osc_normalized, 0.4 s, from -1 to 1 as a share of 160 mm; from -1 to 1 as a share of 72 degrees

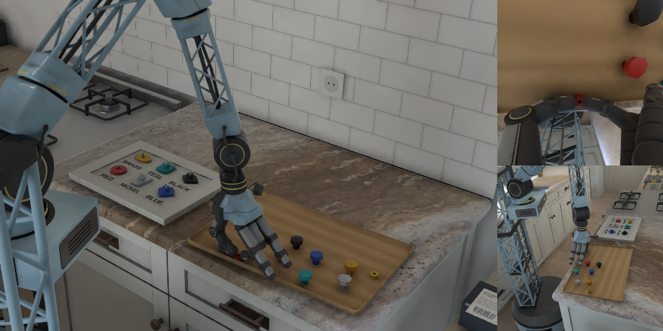R 456 -319 933, -5 -10 -99, -38 -92 11, 12, tips 0 -19 157, 30 117 164, 0 16 159, -30 117 164. Camera -863 -718 1913, 85 25 -47, 29 -96 2

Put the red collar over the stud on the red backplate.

[0.000, 0.000, 0.167, 0.000, 0.000, 0.000, 1.00, 0.000, 0.000, 0.000, 0.000, -0.044, 0.032, 0.000, -0.006, 0.009, 0.000, -0.044, 0.032]
